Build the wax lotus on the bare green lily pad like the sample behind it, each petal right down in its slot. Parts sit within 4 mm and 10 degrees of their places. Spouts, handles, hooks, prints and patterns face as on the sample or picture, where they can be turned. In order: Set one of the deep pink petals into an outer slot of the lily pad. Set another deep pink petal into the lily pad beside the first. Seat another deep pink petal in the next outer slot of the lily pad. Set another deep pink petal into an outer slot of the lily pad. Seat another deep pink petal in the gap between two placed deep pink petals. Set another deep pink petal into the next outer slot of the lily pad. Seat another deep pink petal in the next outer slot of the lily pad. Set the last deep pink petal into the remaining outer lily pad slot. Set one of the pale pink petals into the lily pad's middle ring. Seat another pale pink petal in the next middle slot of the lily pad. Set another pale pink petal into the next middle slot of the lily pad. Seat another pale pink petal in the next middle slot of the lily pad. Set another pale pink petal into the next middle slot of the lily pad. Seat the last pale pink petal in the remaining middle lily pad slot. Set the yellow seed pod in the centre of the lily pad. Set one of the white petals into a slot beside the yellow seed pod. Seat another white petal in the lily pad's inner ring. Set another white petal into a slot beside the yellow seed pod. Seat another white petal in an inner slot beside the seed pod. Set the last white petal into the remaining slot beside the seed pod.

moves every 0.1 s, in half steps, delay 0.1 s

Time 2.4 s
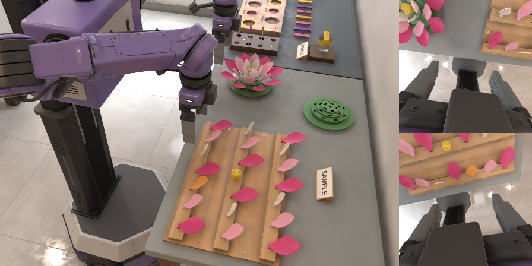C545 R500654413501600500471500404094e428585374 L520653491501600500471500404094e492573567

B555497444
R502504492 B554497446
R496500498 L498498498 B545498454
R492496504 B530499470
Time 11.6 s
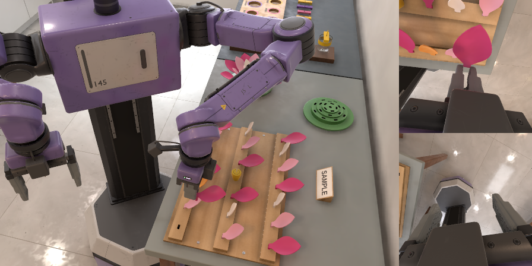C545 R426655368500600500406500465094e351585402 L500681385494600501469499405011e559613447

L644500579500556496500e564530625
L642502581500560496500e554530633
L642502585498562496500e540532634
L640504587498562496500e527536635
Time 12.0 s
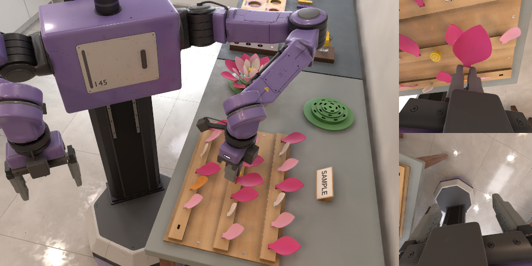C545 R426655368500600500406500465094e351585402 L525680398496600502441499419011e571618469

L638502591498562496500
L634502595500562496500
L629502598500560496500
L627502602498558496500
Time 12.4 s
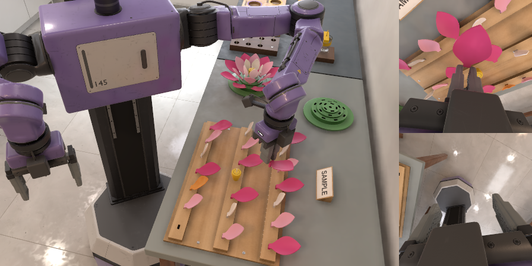C545 R426655368500600500406500465094e351585402 L549680414498600501416499446011e575624493

L625502606498550498500
L623502612498542498500
L617504616500530498500
L614502618502520498500e455526592
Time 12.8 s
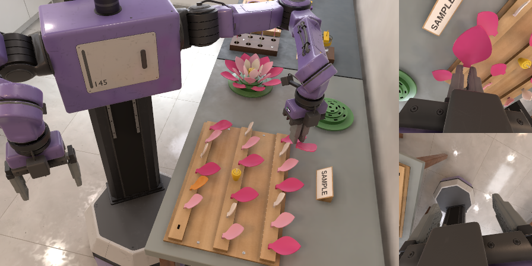C545 R426655368500600500406500465094e351585402 L571680431499600499403499475011e571630515

L610502619502510498500
L608504623
L606510627
L604518627
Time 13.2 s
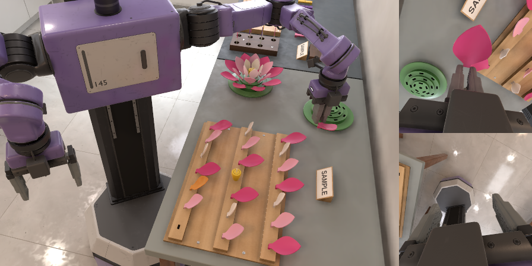C545 R426655368500600500406500465094e351585402 L590680452500600499401500483011e563635531

L600534625
L592550617
L573570596
L551582569e481532511
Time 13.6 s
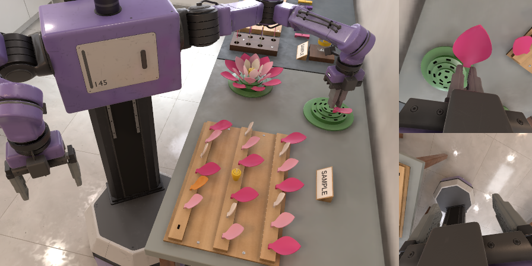C545 R426655368500600500406500465094e351585402 L608685473499600499401499483011e556639538

L528574539e488526505
L513556519e494520500
L504530506
hold
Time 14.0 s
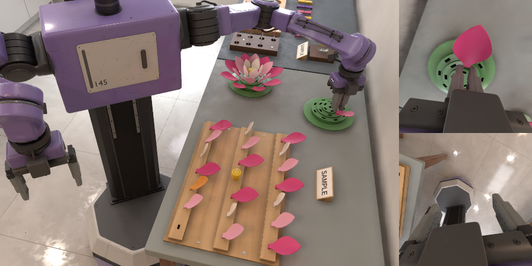C545 R426655368500600500406500465094e351585402 L614697482500600500401500483011e554643540

hold
hold
L502508500
L502516502
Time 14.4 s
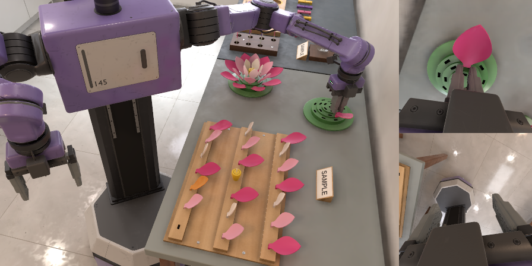C545 R426655368500600500406500465094e351584402 L614699482500600500401500483011e553644540

L502522502
L500520500
L500516500
L500512500
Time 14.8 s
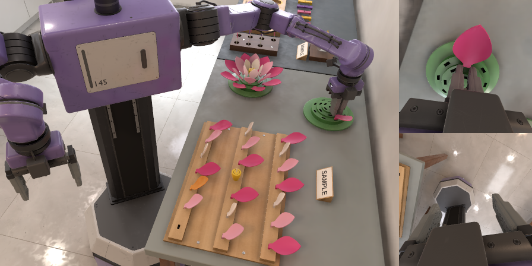C545 R426655368500600500406500465094e351584402 L615702482500600500401500483011e554644540

L500508500
hold
hold
hold
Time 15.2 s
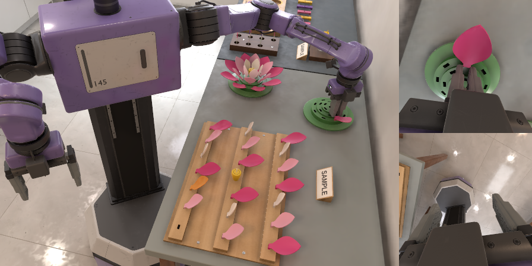C545 R426655368500600500406500465094e351584402 L615703482500600500401500483011e554644539

L502502500
hold
hold
hold
L500500500
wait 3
L500500500500500500510
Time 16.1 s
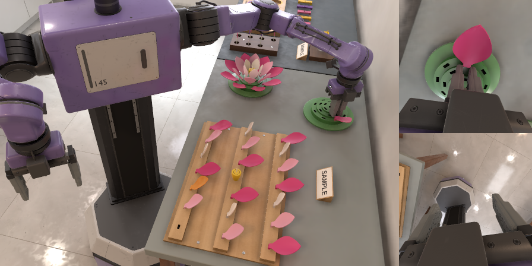C545 R426655368500600500406500465094e351584402 L615703482500600500401500483011e554644539

L500500500500500500506
hold
hold
L500498500504500500500
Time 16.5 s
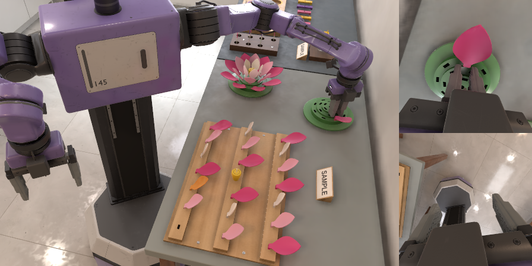C545 R426655368500600500406500465094e351584402 L615703482500600500401500483017e554644539

L500492498514500503500
L500484498530502505500
L500482496544502508500
L500484494550500508483
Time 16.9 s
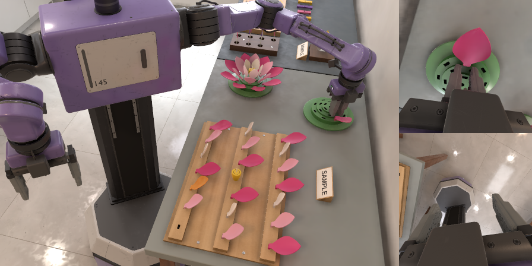C545 R426655368500600500406500465094e351584402 L615702482498599511401500484017e556642537

L500490494538500506500
hold
hold
L500500504
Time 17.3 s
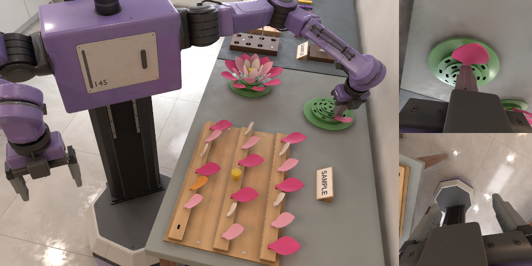C545 R426655368500600500406500465094e351584402 L615700481495595531401500484000e564635528

L500508504
L500518504
L500524502
L500524502
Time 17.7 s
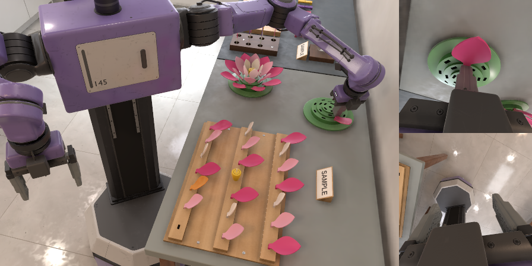C545 R426655368500600500406500465094e351584402 L615702482495595530401500484000e564635528

L500522504
L500522504
hold
hold
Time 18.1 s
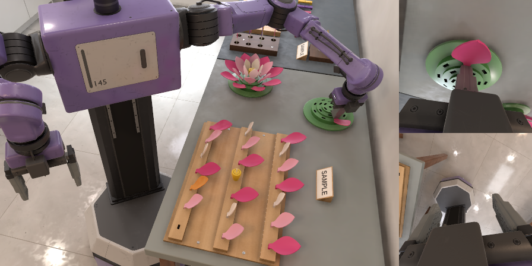C545 R426655368500600500406500465094e351584402 L615704482495595530401500484000e564635528

hold
L500508502
L500498502
L500480502
L500446500
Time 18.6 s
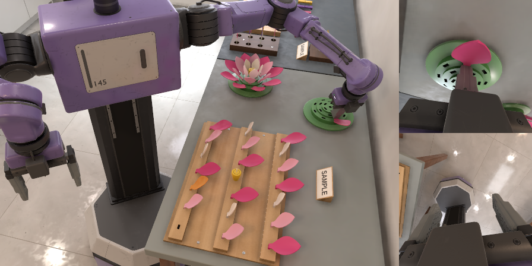C545 R426655368500600500406500465094e351584402 L615704482495595531401500484000e564636528

L492414494500498500500
L469406474500494500500
L438418449498488500523
L410446422496478500500
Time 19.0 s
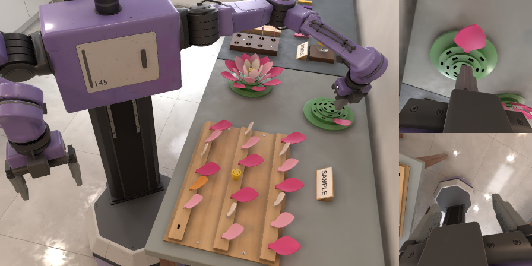C545 R426655368500600500406500465094e351584402 L613692481495595530402500483000e563635530

L389468402494466500500
L375486394492456498500
L369494390490448498500
L369500390490446496500
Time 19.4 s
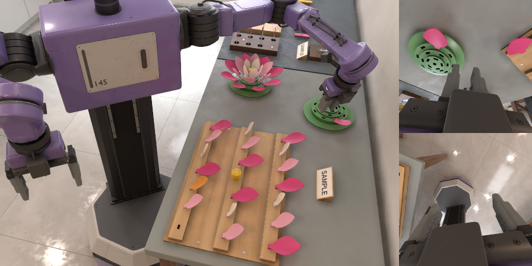C545 R426655368500600500406500465094e351584402 L596685466491596526406501466023e565632528

L371500390490444498500
L371502390490446496500
L371500388490446496500
L371500388490446494500
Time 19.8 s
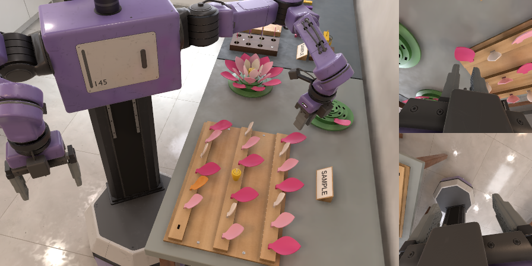C545 R426655368500600500406500465094e351584402 L574685447488598517422501438023e568630521

L371500390490444494500
L373500390490444492500
L373500390492446492500
L373500390494450492500
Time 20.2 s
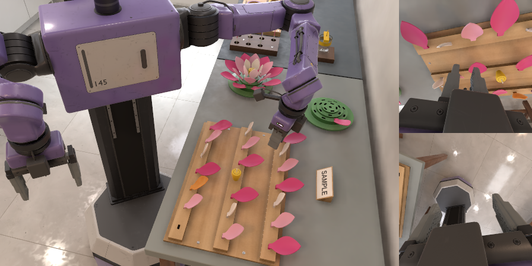C545 R426655368500600500406500465094e351584402 L552685428489599508446501416023e573628506

L373502392494454492500
L383510400496464494500
L398520415496476496500e482490373
L427528440e482504409
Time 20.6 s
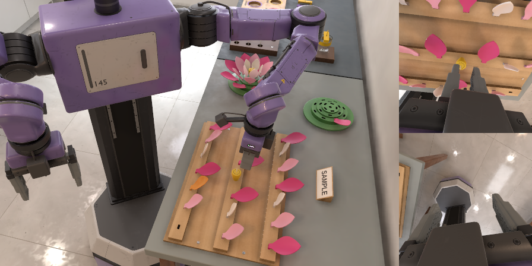C545 R426655368500600500406500465094e351584402 L531685410493600503471501404023e574624482

L456530464
L481520483
L494512496498498502500
hold
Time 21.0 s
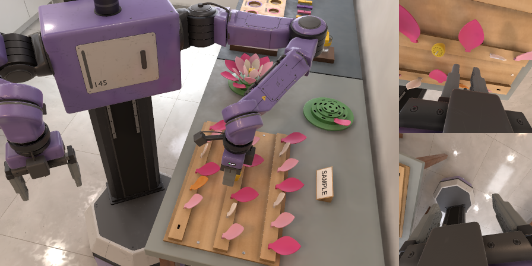C545 R426655368500600500406500465094e351585402 L521690402494600502476501403023e572625469

L500500500
hold
hold
hold
L500516500
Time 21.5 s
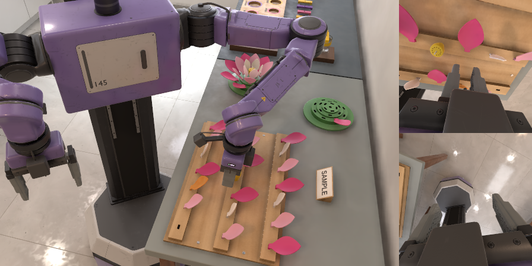C545 R426655368500600500406500465094e351585402 L521690402493600502477500403023e572625470

L500532500
L500554500
L500562500
L500562500
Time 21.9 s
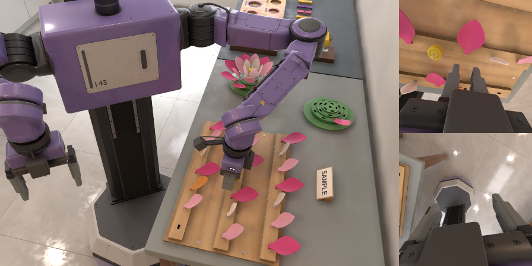C545 R426655368500600500406500465094e351585402 L521695402493600502477500403023e572626469

L498554502e498524496
L498540502e498520496
L500526502e498516498
L500512500
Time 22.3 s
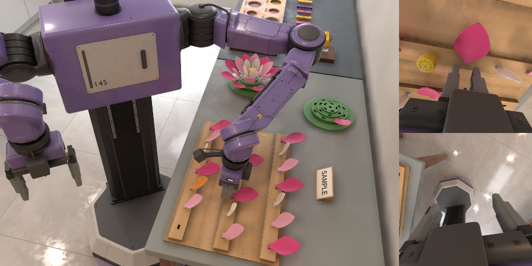C545 R426655368500600500406500465094e351585402 L521705402493600502477500403023e571630468

hold
hold
L500500500500500500484
hold
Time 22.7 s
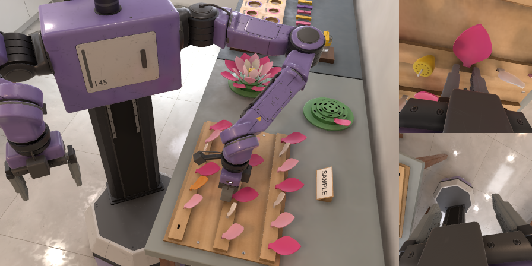C545 R426655368500600500406500465094e351584402 L521707402493600502477500403023e571631468

hold
hold
hold
L500500500500500500504
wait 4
L500490500
L500476500
L500454500
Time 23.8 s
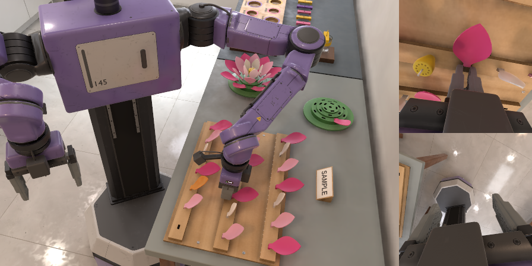C545 R426655368500600500406500465094e351584402 L521706402493600502477500403011e571631468

L500432500
L500408500e502468508
L504396504e501464512
L523406521e510470541
